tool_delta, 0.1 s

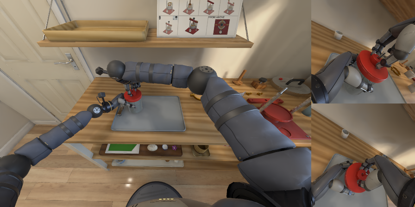R -138 395 470, 0 100 0, 24 0 97, 30, tips 14 24 124, 24 68 125, 6 69 125, -10 40 59, -21 40 54. L -140 466 471, 93 34 14, 15 0 -99, 88, tips 14 6 124, 21 -97 126, 4 -97 126, -12 -96 122, -28 -93 108. Camera 551, 0 72 69, 100 0 0

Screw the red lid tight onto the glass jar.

R499500500500500545485t506533488i498483495m500484494r500501498l500501498 L500500500500500500485t500466502i500515502m500516500r500506500
